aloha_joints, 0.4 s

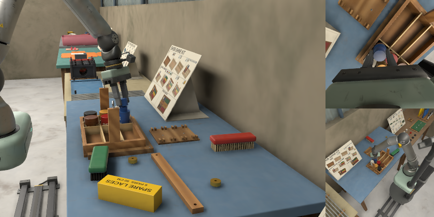R joints -30 20 -8 121 -18 35 83, 463 131 117, 17 -18 -97, -71 -70 0, 35. Torso joints 517. Base. Camera 286 -1065 441, 26 92 -28, 96 -27 0
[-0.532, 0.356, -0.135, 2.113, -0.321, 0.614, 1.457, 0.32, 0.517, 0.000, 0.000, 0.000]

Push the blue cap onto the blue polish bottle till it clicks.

[-0.369, 0.374, -0.036, 2.065, -0.126, 0.668, 1.225, 0.23, 0.517, 0.000, 0.000, 0.000]
